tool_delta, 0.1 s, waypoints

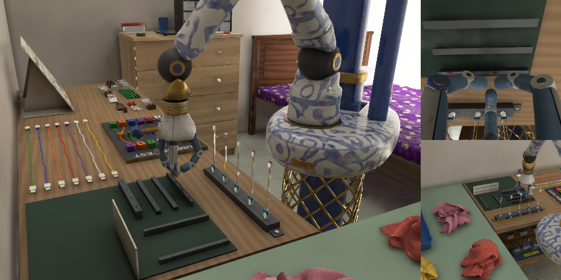R -74 387 800, 0 100 0, 9 0 100, 12, tips 0 -14 132, 12 7 133, -12 7 133. Camera 430, 0 36 93, 100 -1 0

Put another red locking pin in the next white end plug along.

R508503518500501500501i500500500m500500500
